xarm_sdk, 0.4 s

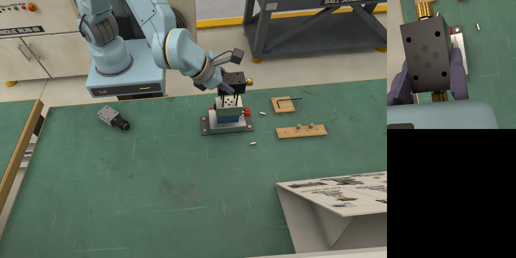R 447 430 203, 0 69 -72, 100 0 0, 46. Base. Camera 873 330 654, -56 -1 -83, 6 100 -5
arm.set_servo_cartesian([447.0, 430.1, 202.5, -180.0, -44.0, 89.9])
arm.set_gripper_position(540)
base.move(0.0, 0.0, 0.0)

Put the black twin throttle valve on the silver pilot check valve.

arm.set_servo_cartesian([446.4, 429.2, 161.5, -179.4, -44.1, 89.6])
arm.set_gripper_position(423)
